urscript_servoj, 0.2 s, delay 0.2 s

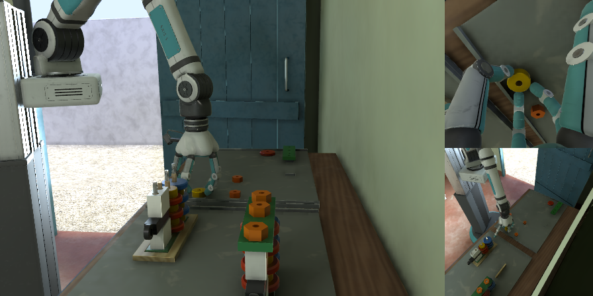R joints 46 46 109 0 25 -33, 397 -352 34, 0 0 -100, 97 -23 0, 37, tips 0 -26 146, 108 -35 133, 15 22 147, -15 21 147, -113 -36 129. Torso joints 771. Base. Camera 213 -1340 358, 24 95 -22, 97 -25 -3
servoj([0.8091, 0.8001, 1.9067, 0.0061, 0.4332, -0.5785])
rq_move(196)
set_thumb([0.000, -0.026, 0.146])
set_index([0.108, -0.035, 0.133])
set_middle([0.015, 0.022, 0.147])
set_ring([-0.015, 0.021, 0.147])
set_little([-0.113, -0.036, 0.129])
set_torso([0.771])
set_base([0.000, 0.000, 0.0000])

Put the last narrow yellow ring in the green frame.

servoj([0.8090, 0.8117, 1.9017, 0.0060, 0.4261, -0.5784])
rq_move(224)
set_thumb([0.000, -0.020, 0.144])
set_index([0.109, -0.036, 0.132])
set_middle([0.012, 0.016, 0.144])
set_ring([-0.012, 0.016, 0.145])
set_little([-0.108, -0.035, 0.133])
